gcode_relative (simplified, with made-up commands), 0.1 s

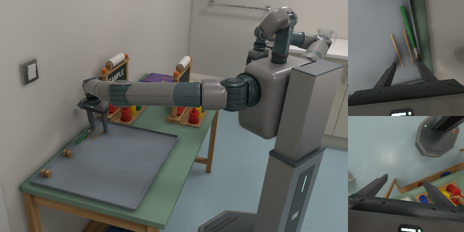R 423 -384 992, 1 0 -100, 0 100 0, 128. L 730 458 781, 7 -16 -98, 91 41 0, 70. Base. Camera -676 1199 1671, 66 -59 -46, -64 -76 6

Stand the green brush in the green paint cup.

T2 G91 G1 X-2.2 Y3.3 Z-0.2
